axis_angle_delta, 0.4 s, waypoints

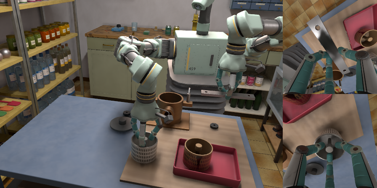R 640 -273 965, 0 0 -100, 38 -93 0, 31, tips 0 -24 147, 21 12 147, -20 11 147. L 502 18 1087, 0 1 -100, 99 -13 0, 14, tips 0 32 146, 5 -5 143, -4 -5 145. Base. Camera 1276 -262 1446, -90 -4 -44, -5 100 3

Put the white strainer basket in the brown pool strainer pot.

right position: 0.0 0.0 -0.1; rotation: 0.44 -0.86 -0.27 0.1; gripper: 2.1; thumb: 0.0 0.5 0.0; index: -0.5 -0.3 0.0; middle: 0.5 -0.2 0.0
left position: 0.0 0.0 0.1; rotation: -0.04 -1.00 0.04 0.1; gripper: 2.6; thumb: 0.0 -3.2 -1.6; index: -3.1 1.9 -3.1; middle: 3.3 2.2 -3.5
base: 0.0 0.0 0.0
